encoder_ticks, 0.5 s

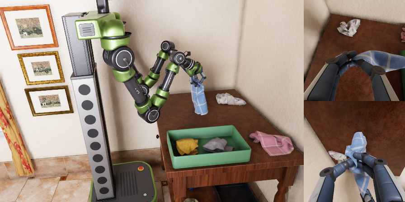R joints -24 17 133 -19 -91 -152, 547 -48 1014, 34 20 -92, -93 19 -31, 0, tips 0 -5 141, 12 5 144, -12 5 143. L joints -7 16 137 37 -107 109, 545 114 1030, 62 0 -79, 0 -100 0, 0, tips 0 3 144, 12 -3 147, -12 -1 146. Torso joints 529. Base. Camera 90 -1291 1542, 12 89 -43, 99 -15 -5
1776,2239,3556,1832,1007,317,0,0,-5,141,12,5,144,-12,5,143,1973,2225,3610,2474,833,3286,0,0,3,144,12,-3,147,-12,-1,146,529,0,0,2048

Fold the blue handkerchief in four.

1776,2257,3560,1832,986,310,0,0,16,128,12,-12,135,-12,-12,135,1974,2244,3615,2479,813,3302,0,0,-26,124,12,23,131,-12,22,131,566,0,0,2048
